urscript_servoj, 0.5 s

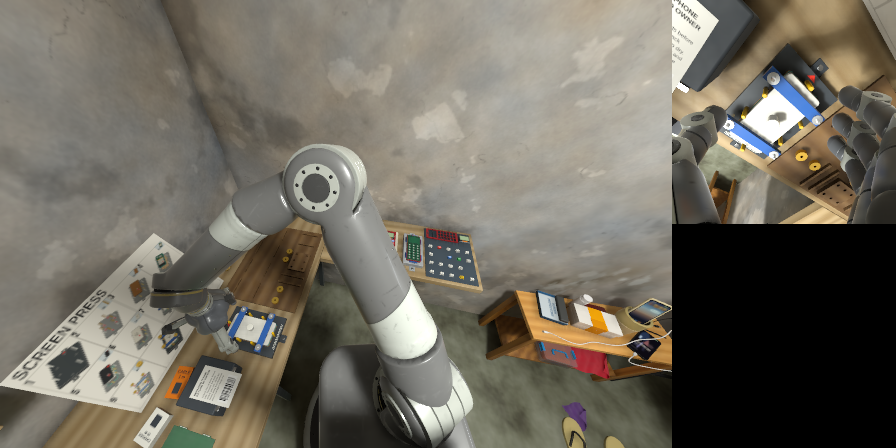R joints -29 39 50 111 -60 57 62, 267 473 122, 7 2 -100, 89 45 7, 113, tips 0 -73 177, 30 63 178, 0 63 178, -30 63 178. Torso joints 763. Base. Camera 19 153 831, 67 -3 -74, -5 -100 0
servoj([-0.4997, 0.6799, 0.8687, 1.9369, -1.0489, 0.9935, 1.0754])
rq_move(66)
set_thumb([0.000, -0.073, 0.177])
set_index([0.030, 0.063, 0.178])
set_middle([0.000, 0.063, 0.178])
set_ring([-0.030, 0.063, 0.178])
set_torso([0.763])
set_base([0.000, 0.000, 0.0000])

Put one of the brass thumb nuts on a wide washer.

servoj([-0.3385, 0.6971, 0.9404, 1.9985, -1.0932, 0.9500, 0.6812])
rq_move(127)
set_thumb([0.000, -0.056, 0.176])
set_index([0.030, 0.040, 0.178])
set_middle([0.000, 0.041, 0.178])
set_ring([-0.030, 0.040, 0.178])
set_base([0.000, 0.000, -0.0003])
